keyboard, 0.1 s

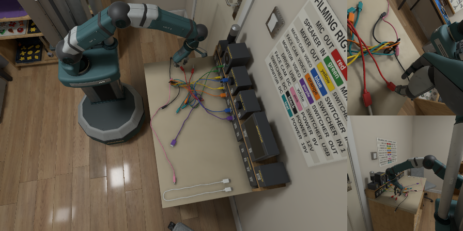R 77 934 695, 14 97 19, -92 20 -33, 11, tips 16 29 124, 16 65 125, 7 43 71. Base. Camera 996, 3 92 38, 100 -4 0

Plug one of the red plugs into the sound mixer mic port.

> d4 r13 s12 i2 q5 l3 x1 middle 0 0 1
